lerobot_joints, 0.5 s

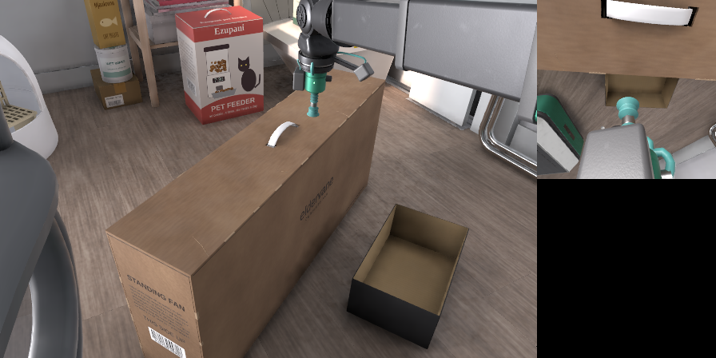R joints -38 80 160 160 0 -79 -57, 672 488 453, 2 0 -100, 100 10 2, 40. Torso joints 285. Camera -74 332 839, 77 26 -59, 32 -95 0
{"j1.pos": -38.2, "j2.pos": 80.0, "j3.pos": 159.6, "j4.pos": 159.6, "j5.pos": -0.4, "j6.pos": -79.1, "j7.pos": -57.4, "grip.pos": 100, "t1.pos": 284.7}

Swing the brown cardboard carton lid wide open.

{"j1.pos": -37.1, "j2.pos": 76.7, "j3.pos": 171.6, "j4.pos": 171.6, "j5.pos": -0.3, "j6.pos": -76.3, "j7.pos": -36.0, "grip.pos": 100, "t1.pos": 284.7}
